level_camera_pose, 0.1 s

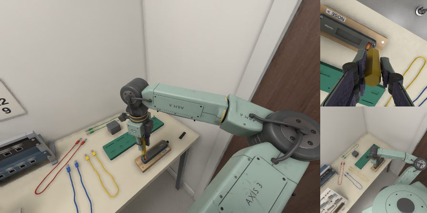R -73 409 317, 0 100 0, -36 0 -93, 20. Base. Camera 567, 0 57 82, 100 0 0
R482602329500600500464500407020 B500500500

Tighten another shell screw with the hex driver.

R482602329500600500425500434000
